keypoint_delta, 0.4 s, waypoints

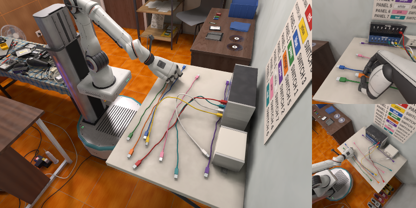R 64 683 868, 28 86 43, 84 0 -55, 0, tips 25 51 154, 26 81 157, 9 62 93, -14 58 83, -30 58 75. Base. Camera 698, -4 73 68, 100 5 0

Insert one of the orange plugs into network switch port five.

R500480500500500500500500500t501512494i502488493m500502496r499502497l500501498 B500501500
